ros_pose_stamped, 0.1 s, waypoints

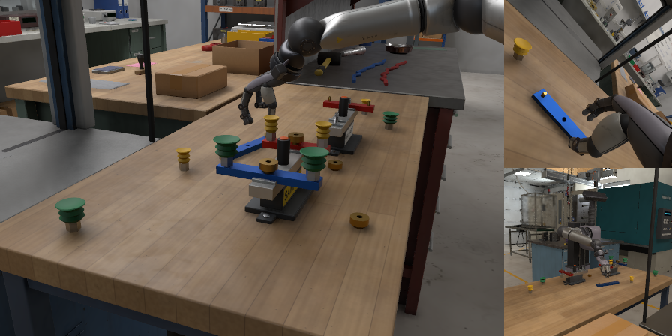R 524 -439 943, 0 0 -100, 93 -38 0, 40, tips 13 13 104, 20 66 105, 5 66 105, -8 33 55. Base. Camera 288 456 1204, 25 -90 -37, -96 -27 2
pose: {position: {x: 0.5245, y: -0.4392, z: 0.9425}, orientation: {x: -0.830, y: -0.558, z: 0.000, w: 0.001}}
gripper: {position: 0.0401}
thumb: {thumb_x: 0.0127, thumb_y: 0.0131, thumb_z: 0.1045}
index: {index_x: 0.0202, index_y: 0.0660, index_z: 0.1052}
middle: {middle_x: 0.0052, middle_y: 0.0657, middle_z: 0.1051}
ring: {ring_x: -0.0082, ring_y: 0.0334, ring_z: 0.0554}
base: {forward: 0.0000, left: 0.0000, turn_left: 0.000}

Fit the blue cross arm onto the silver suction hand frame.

pose: {position: {x: 0.5393, y: -0.4252, z: 0.9251}, orientation: {x: -0.832, y: -0.555, z: 0.000, w: 0.001}}
gripper: {position: 0.0395}
thumb: {thumb_x: 0.0128, thumb_y: 0.0131, thumb_z: 0.1045}
index: {index_x: 0.0202, index_y: 0.0660, index_z: 0.1051}
middle: {middle_x: 0.0051, middle_y: 0.0659, middle_z: 0.1051}
ring: {ring_x: -0.0082, ring_y: 0.0334, ring_z: 0.0555}
base: {forward: -0.0003, left: -0.0001, turn_left: 0.000}
